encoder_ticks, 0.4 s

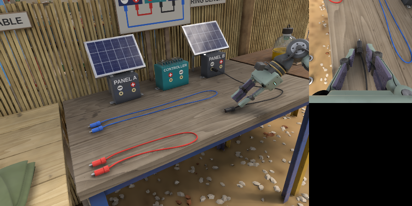R joints 95 68 -70 117 -69 83 -60, 630 -128 48, 31 65 -69, 95 -22 22, 28. Torso joints 566. Base. Camera 142 442 412, 82 -35 -45, -44 -90 -10
3126,2827,1250,3377,1267,2996,1360,28,566,0,0,2048

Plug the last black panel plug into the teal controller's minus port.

3126,2805,1215,3400,1223,2965,1372,28,566,0,0,2048
